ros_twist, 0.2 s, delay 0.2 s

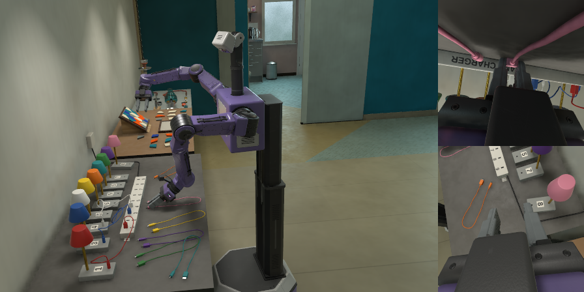R 534 -468 1153, 20 71 -68, 97 -24 4, 40. L 523 145 840, 82 -2 -57, 2 100 0, 16. Base. Camera 470 1820 1757, -16 -92 -36, -98 19 -4

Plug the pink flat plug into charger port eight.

right_twist: {linear: {x: 0.000, y: 0.000, z: 0.000}, angular: {x: 0.00, y: 0.00, z: 0.00}}
right_gripper: {position: 0.040}
left_twist: {linear: {x: -0.007, y: -0.039, z: 0.225}, angular: {x: -0.13, y: 0.22, z: 0.10}}
left_gripper: {position: 0.000}
cmd_vel: {linear: {x: 0.000, y: 0.000}, angular: {z: 0.00}}
